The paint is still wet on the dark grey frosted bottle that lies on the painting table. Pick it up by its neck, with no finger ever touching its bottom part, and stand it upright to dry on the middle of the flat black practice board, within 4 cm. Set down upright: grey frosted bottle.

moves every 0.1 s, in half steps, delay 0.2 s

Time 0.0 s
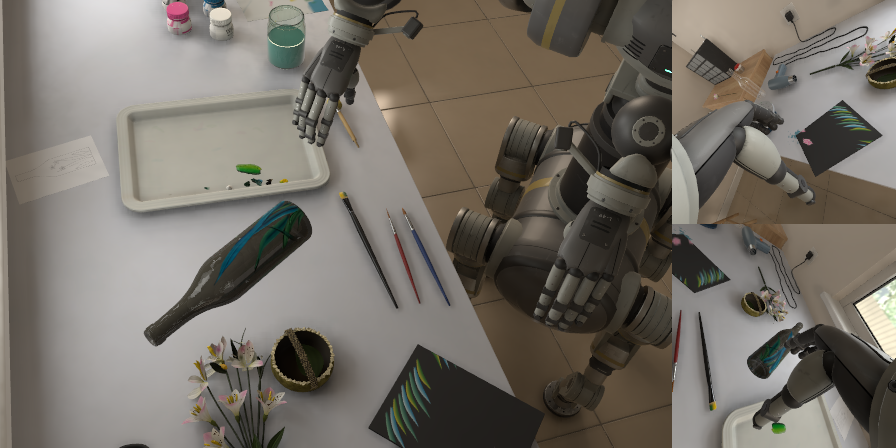C552 R514681438500600500452500412081t513490603i518589604m503590605r489590602l476588586e540671528 L579672363500600500548500588081t513510603i518411604m503410605r489410602l476412586e659633343

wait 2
Ri501500500r500491501l500498501
Rm501500500r500464495l502480506
Ri502500500m502500500r502447472l505455497
Rr502458456l506449473
Rr502482464l503470461
Rl502491469
Rl500500489
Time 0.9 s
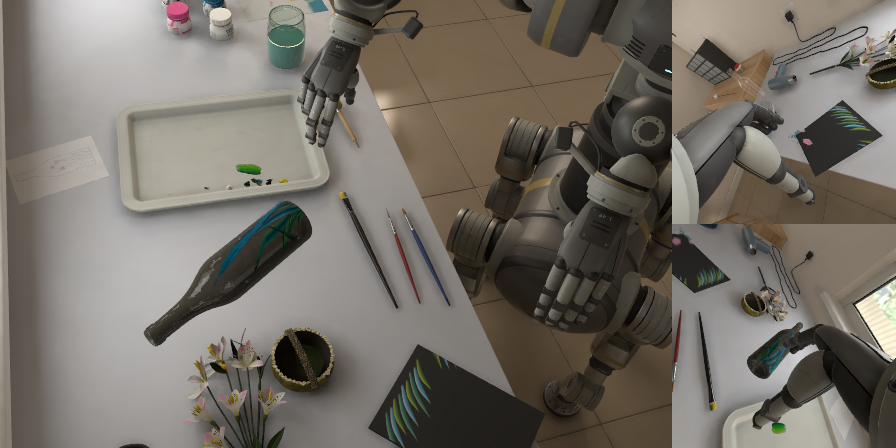C552 R514681438500600500452500412081t513490603i520589604m505590605r491536575l481541581e540671528 L579672363500600500548500588081t513510603i518411604m503410605r489410602l476412586e659633343

Rr500501496l501500496
hold
R496502498499504499500r500500498
R487506495497510497500e497510491
R479510492497516494500e495518486
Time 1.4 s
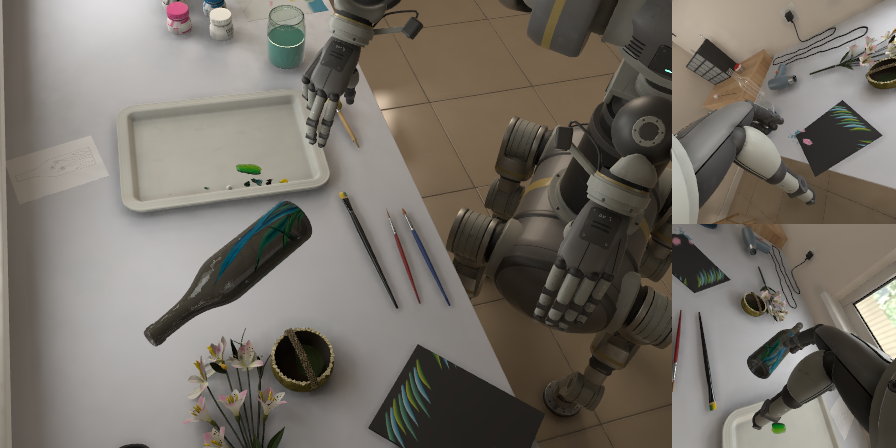C552 R514681438500600500452500412081t513489603i520589604m505590605r492534556l482532551e540671528 L579672363500600500548500588081t513510603i518411604m503410605r489410602l476412586e659633343

R472514491495522491500e495522480
R466516488493528490500e494524479
R461522485493534487500e491528473
R457526478492538486500e488532464
R454528472492542486500e486534459
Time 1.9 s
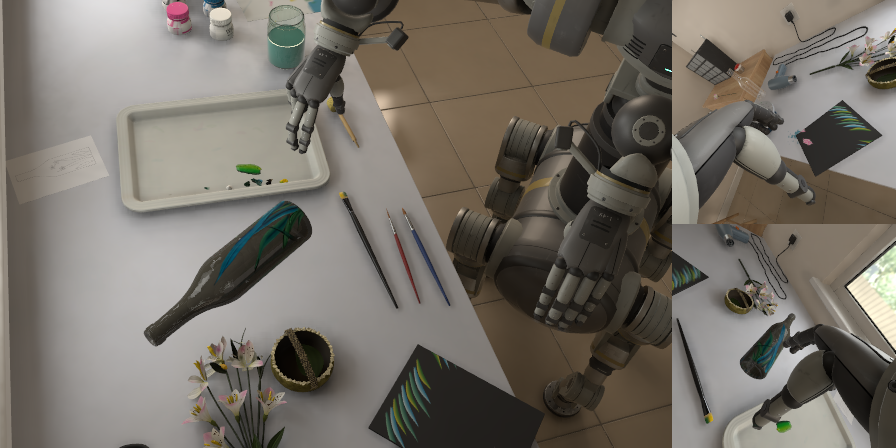C552 R508684435506600495438500422081t513489603i520589604m505590605r492533556l483532550e539675524 L579671363500600500548500588081t513510603i518411604m503410605r489410602l476412586e659633343

R451530469492544486500e484532451
R452530463490546487500e483530447
R452530458490546487500e482528443
R452528452492546488500e479524437
R455524449493546490500e478518436
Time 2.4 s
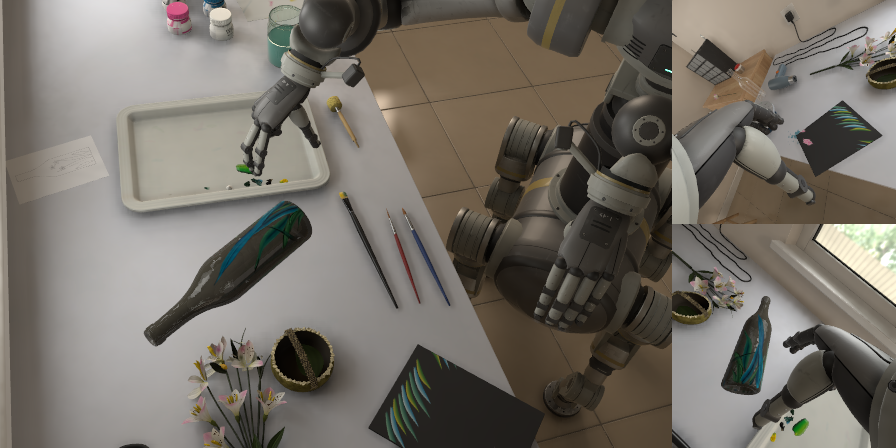C552 R495692427516597483412506453081t513489603i520589604m505590605r492533556l483532550e535684512 L579671363500600500548500588081t513510603i518411604m503410605r489410602l476412586e659633343

R459520448495546494500e478512433
R460514447494544497500
R463508447494540500500
R466502450494538503500e479498440
R467496454494536505500e479492446
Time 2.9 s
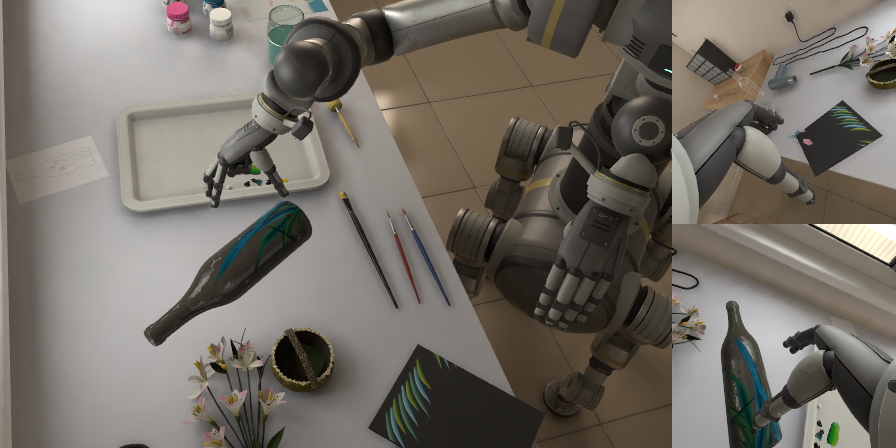C552 R483698412514594470401512494081t513489603i520589604m505590605r492533556l483532550e529688493 L579672363500600500548500588081t513510603i518411604m503410605r489410602l476412586e659633343

R470490460496532507500e483488450
R476486463495528510500e486488456
R480486470495524510500e490488463
R484490477496518507500e491492470
R488488484497514506500e494492479
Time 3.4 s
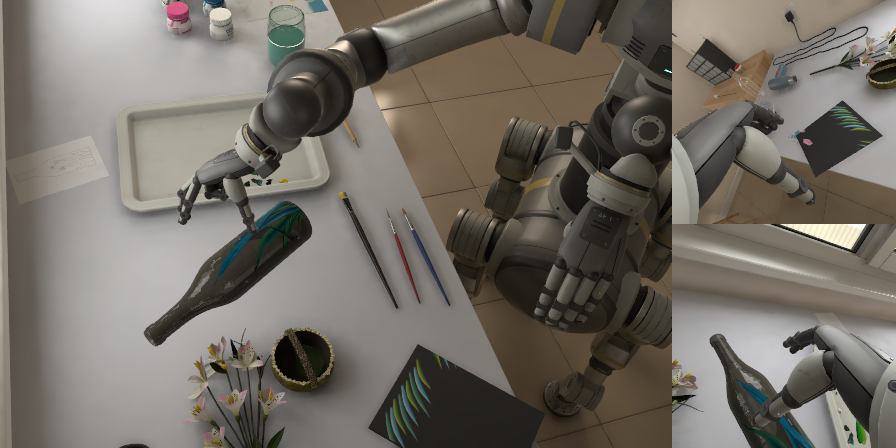C552 R474696399498593463404508526081t513489603i520589604m505590605r492533556l483532550e524686478 L579671363500600500548500588081t513510603i518411604m503410605r489410602l476412586e659633343

R493492490498508504500e495494486
R497496494499504501500
R499500499
hold
hold
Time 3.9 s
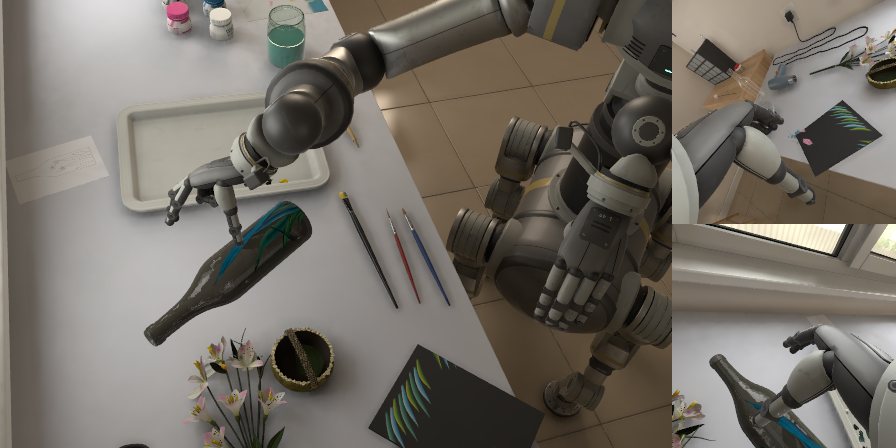C552 R471694395489592462407504536081t513489603i520589604m505590605r492533556l483532550e523685473 L579672363500600500548500588081t513510603i518411604m503410605r489410602l476412586e659633343

R495502491503502500500t500502501i500496501m500498500 L508500500
R486504477504508499500t500505501i500492501m500495500 L518500499
R476510457509516497500t500508501i500490501m500492500 L530500497
R466516441511522495500t500509501i500490500m500490500 L538500497
R464530432514526495500t500510500i500490500m500489500 L545502498
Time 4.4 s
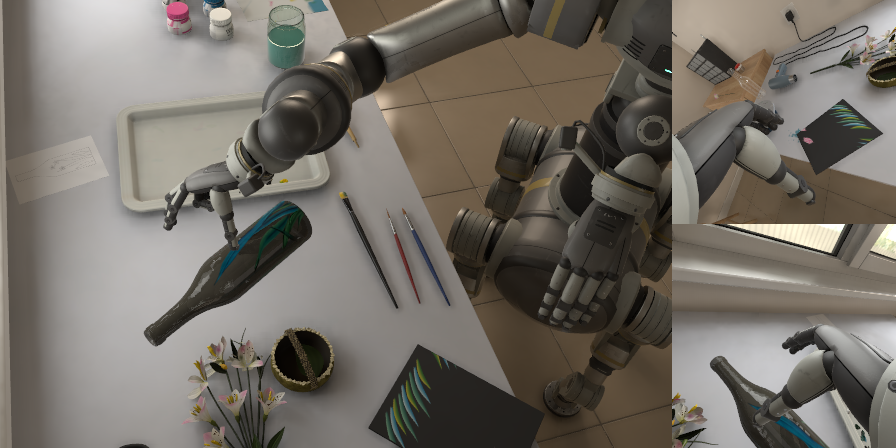C552 R469695393489592464408504539081t513492604i520584605m505587605r492533556l483532550e522684469 L581672363500600500548500588081t513510603i518411604m503410605r489410602l476412586e661633343

R464544435516528496500t500510500i500496500m500489500 L550502497
R472560447514526495500t500503500i500496500m500495500 L550500497
R477572461513524496500t500504500i500498500m500497500 L548498499e547494497
R484576474507516499500t500505500i500498500m500498500r500500499 L545498498
R489574483503508500500t499500500m500499500 L541500497
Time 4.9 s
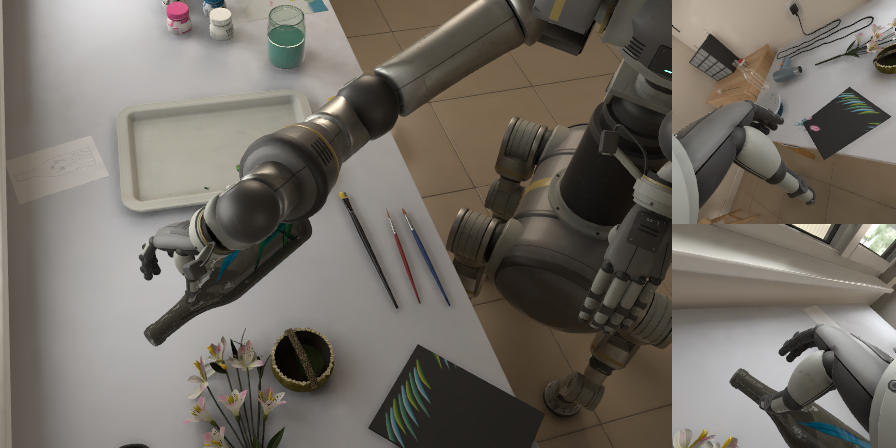C552 R460705377487597479420502560054t513505605i520572606m505572605r492533556l483532550e526678439 L593672363500600500548500588081t513510603i518411604m503410605r489410602l476412586e672635341

R492562491t499500500 L533502499
R495544494t500501500i500499500m500499500 L524500499
R496528498t500504500i500496500m500495500 L513498499
R499514499i500496500
R500508500t500504500i500495500m500495500r500500501
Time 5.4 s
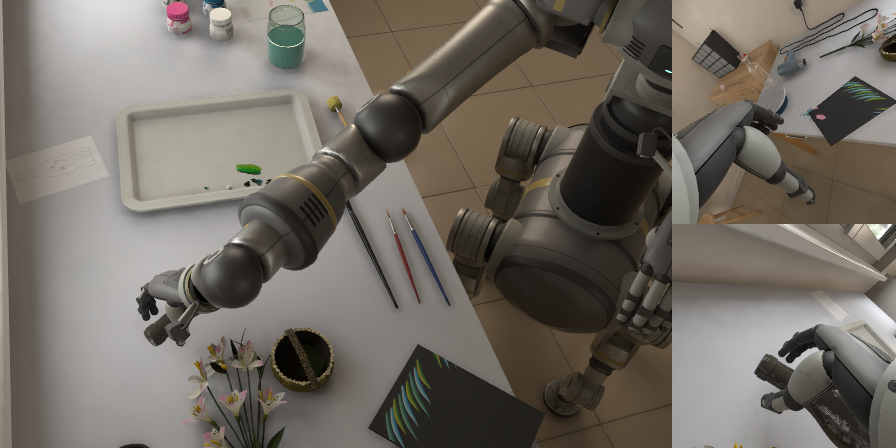C552 R457722372487598484425500566051t512507605i520570606m505571605r492533555l483532550e532673425 L603672362500600500548500588081t513510603i518411604m503410605r489410602l476412586e682634341

Rt500500499i500499500m500499500
Rt500506499i500497499m500497499r500501500l500500499
Rt501514498i500493499m500493498r500501498l500500498 L500500500
Rt502523495i499488498m500489497
Rt502525493i499487497m500487496r500500498l501500498
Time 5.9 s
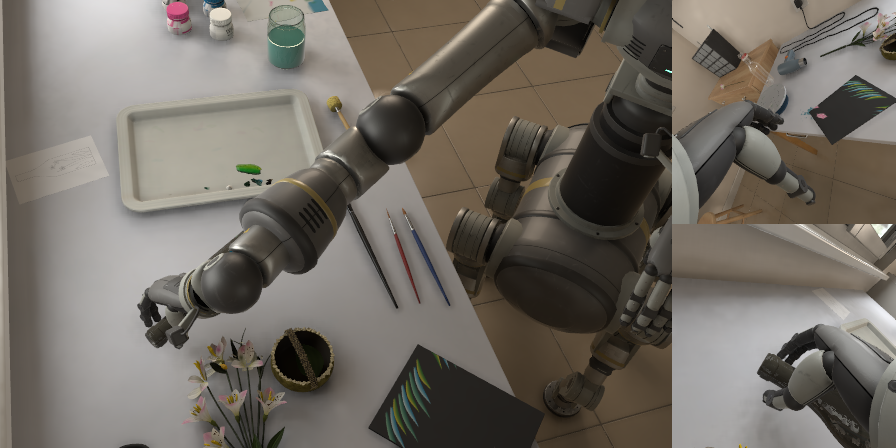C552 R457724372486598484425500566040t512512604i520565605m505565605r492534555l482532550e532672424 L604672362500600500548500588081t513510603i518411604m503410605r489410602l476412586e683634341

Rt502521493i499489497m500489497r500500498l501500498
Rt502520493i499489498r500500498
Rt502521492m499492498r500500498l500500498 L500500500
Rt502523492i499490498m499491498l500500498
Ri499489497m500490498r500501498
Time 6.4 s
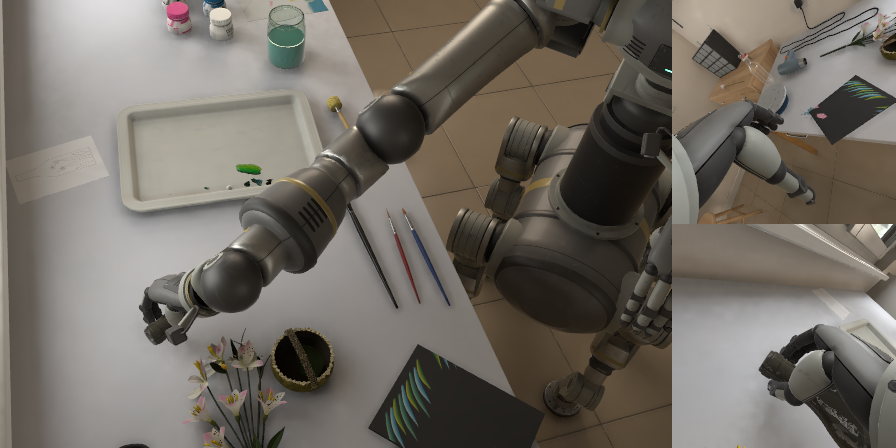C552 R457724373487598484425500566019t513524603i519555604m505554603r492535551l483533547e532672424 L604672362500600500548500588081t513510603i518411604m503410605r489410602l476412586e683634341

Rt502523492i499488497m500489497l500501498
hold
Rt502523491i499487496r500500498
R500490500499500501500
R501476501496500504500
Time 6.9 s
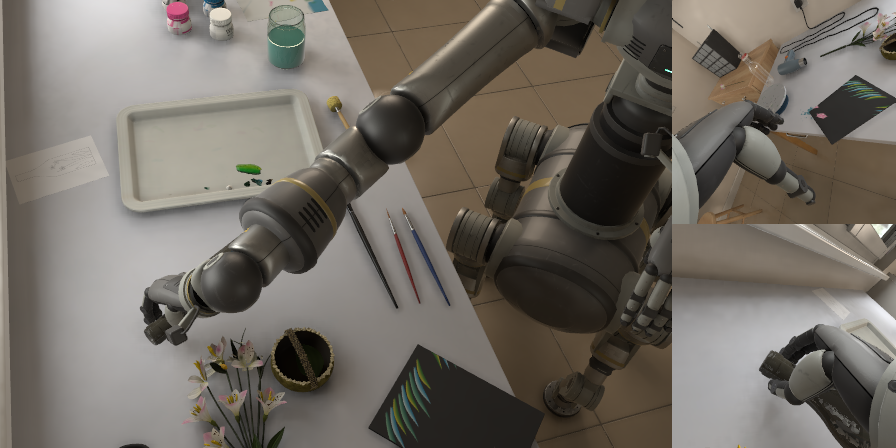C552 R457724372487598484425500566017t513525603i519555605m505554604r492536548l482533544e532673424 L604672362500600500548500588081t513510603i518411604m503410605r489410602l476412586e683634341

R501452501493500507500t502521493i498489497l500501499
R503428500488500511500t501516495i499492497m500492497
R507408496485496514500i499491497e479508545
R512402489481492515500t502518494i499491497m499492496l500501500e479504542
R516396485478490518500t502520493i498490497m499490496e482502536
